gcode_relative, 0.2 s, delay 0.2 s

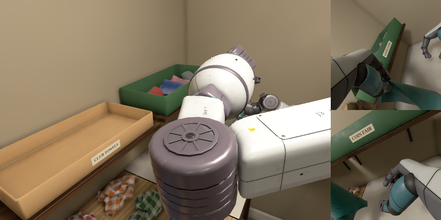R 569 -150 990, 20 83 -52, 98 -21 5, 43, tips 21 27 153, 30 90 155, 6 90 154. L 583 64 1190, 39 9 -91, -70 68 -23, 1, tips 22 -49 152, 30 -70 154, 5 -69 153. Base. Camera 200 773 1518, 57 -71 -41, -79 -61 -5

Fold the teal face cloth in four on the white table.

T2 G91 G1 X0.0 Y0.1 Z3.1 A0.0 B-0.3 C-5.6 S0.0
